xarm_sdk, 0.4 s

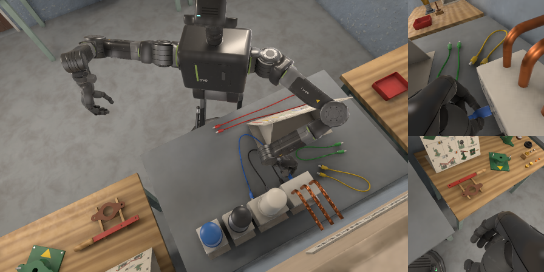R 274 -410 1203, -22 42 -88, 84 -38 -39, 28, tips 15 25 124, 21 69 125, 4 68 125, -12 69 122, -28 71 110. L 355 402 885, 34 20 -92, 58 -81 4, 1, tips 13 -37 123, 15 -61 125, 6 -44 68, -10 -41 59, -21 -40 54. Base. Camera 740 132 2089, -40 -13 -91, -17 98 -6
right.set_servo_cartesian([274.2, -410.3, 1202.8, -156.1, -15.8, 58.7])
right.set_gripper_position(248)
right.move_thumb(14.6, 25.3, 124.4)
right.move_index(20.8, 68.5, 125.2)
right.move_middle(3.7, 68.0, 125.3)
right.move_ring(-12.5, 69.1, 121.7)
right.move_little(-28.0, 70.9, 109.5)
left.set_servo_cartesian([355.1, 402.5, 884.8, 177.5, -22.9, 36.7])
left.set_gripper_position(8)
left.move_thumb(13.2, -36.9, 122.9)
left.move_index(15.4, -61.3, 125.5)
left.move_middle(6.2, -44.3, 67.5)
left.move_ring(-9.7, -40.5, 59.3)
left.move_little(-21.2, -39.8, 53.7)
base.move(0.0, 0.0, 0.0)

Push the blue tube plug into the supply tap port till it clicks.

right.set_servo_cartesian([274.9, -410.0, 1202.8, -156.1, -15.7, 58.7])
right.set_gripper_position(249)
right.move_thumb(14.6, 25.4, 124.4)
right.move_index(20.8, 68.9, 125.2)
right.move_middle(3.7, 68.0, 125.4)
right.move_ring(-12.4, 69.2, 121.6)
right.move_little(-28.0, 71.1, 109.5)
left.set_servo_cartesian([368.1, 406.9, 886.4, 177.1, -23.5, 36.7])
left.set_gripper_position(0)
left.move_thumb(20.9, -74.0, 102.3)
left.move_index(25.3, -18.4, 99.5)
left.move_middle(6.2, -44.3, 64.1)
left.move_ring(-10.1, -42.1, 56.2)
left.move_little(-21.0, -40.4, 51.8)
base.move(-0.1, 0.0, 0.0)
